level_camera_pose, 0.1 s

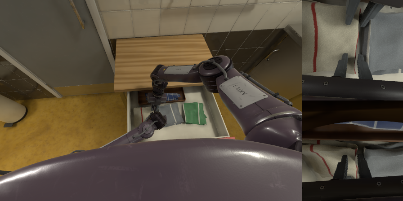R 22 752 341, -14 93 -33, 98 18 11, 20. L 29 751 258, 0 95 32, 99 -3 10, 20. Base. Camera 783, 0 88 47, 100 0 0
R505688335486593467598518511020 L507688314500595532599497510020 B500500500

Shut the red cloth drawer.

R507688336487593466598518511020 L509688314502595532599494511020
